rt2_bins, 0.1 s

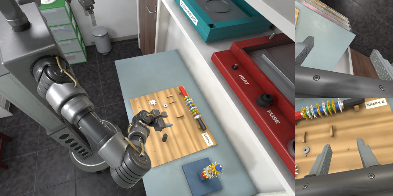R 471 -455 159, 75 -15 -64, -20 -98 0, 49. L 349 190 493, 0 0 -100, 0 100 0, 110. Base. Camera 144 -731 1017, 30 46 -83, 84 -54 1

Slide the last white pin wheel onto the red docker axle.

0 131 145 121 128 128 127 141 128 128 128 128 128 128 0 128 128 128
